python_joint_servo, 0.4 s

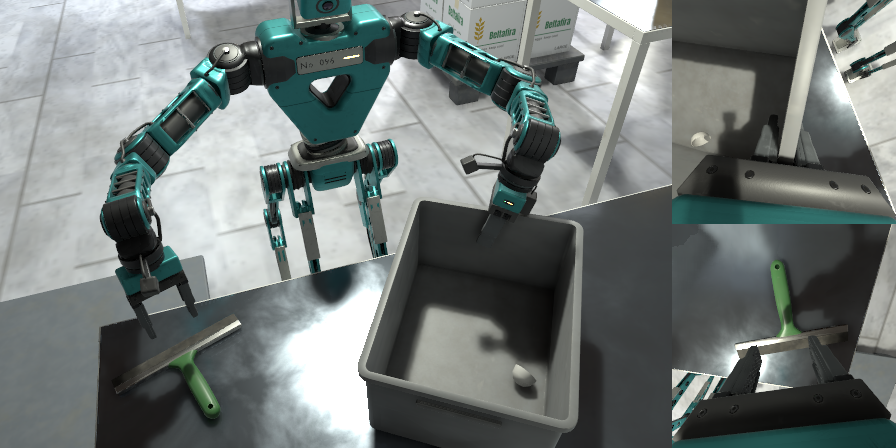R joints 71 48 -46 59 -114 96 -16, 583 -434 916, 20 7 -98, 32 -95 0, 66. L joints 83 26 -66 58 -91 95 -95, 591 159 935, -1 -31 -95, -81 56 -17, 19. Torso joints 128. Camera 1256 -281 1671, -72 17 -67, 27 96 -6
right.servo_j([1.236, 0.835, -0.794, 1.036, -1.989, 1.679, -0.276])
right.gripper.move(0.066)
left.servo_j([1.445, 0.453, -1.149, 1.010, -1.592, 1.666, -1.650])
left.gripper.move(0.019)
torso.move(0.128)

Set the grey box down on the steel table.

right.servo_j([1.235, 0.835, -0.794, 1.036, -1.988, 1.679, -0.277])
left.servo_j([1.412, 0.476, -1.141, 1.051, -1.597, 1.613, -1.653])
left.gripper.move(0.001)
